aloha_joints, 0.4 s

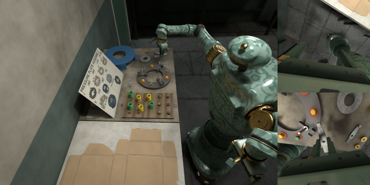R joints 125 98 -102 106 -135 127 -46, 370 -541 93, 0 0 -100, 17 -99 0, 22. L joints 43 137 -14 134 164 -96 50, 284 378 221, 0 0 -100, 0 -100 0, 110. Torso joints 238. Base. Camera 633 543 925, -3 -66 -75, -99 14 -8
[0.749, 2.382, -0.239, 2.334, 2.860, -1.670, 0.871, 1.00, 2.187, 1.707, -1.772, 1.853, -2.357, 2.217, -0.807, 0.20, 0.238, 0.000, 0.000, 0.000]

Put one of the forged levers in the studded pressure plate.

[0.750, 2.383, -0.239, 2.334, 2.861, -1.670, 0.871, 1.00, 2.133, 1.603, -1.676, 1.915, -2.317, 2.263, -1.226, 0.00, 0.238, 0.000, 0.000, 0.000]
